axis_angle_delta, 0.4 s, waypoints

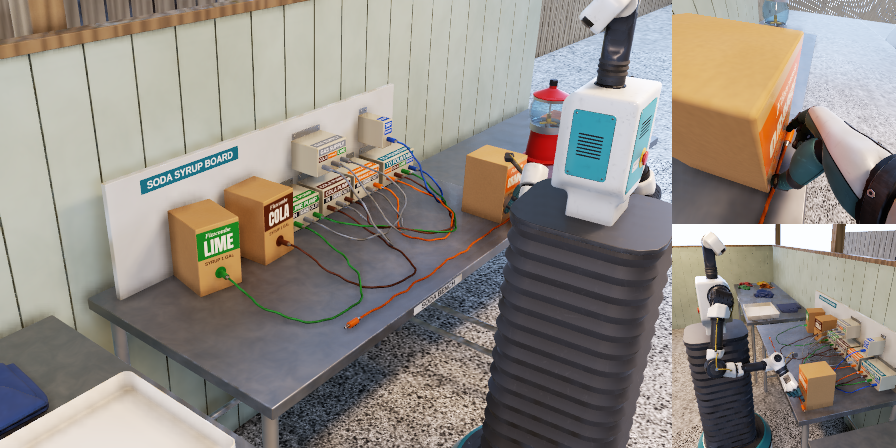R 333 -447 54, 51 -8 -86, -14 -99 0, 50, tips 6 3 124, 12 92 124, 6 44 74, -10 41 66, -21 39 60. Base. Camera -433 1679 1053, 51 -74 -44, -82 -57 1

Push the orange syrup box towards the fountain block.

position: 4.0 0.2 0.0; rotation: -0.09 -0.85 0.52 1.1; gripper: 5.0; thumb: 1.6 0.0 0.1; index: 0.5 -0.1 0.2; middle: 0.0 0.0 -0.1; ring: 0.0 0.0 0.0; little: 0.0 0.0 0.0
base: 0.0 0.0 0.0
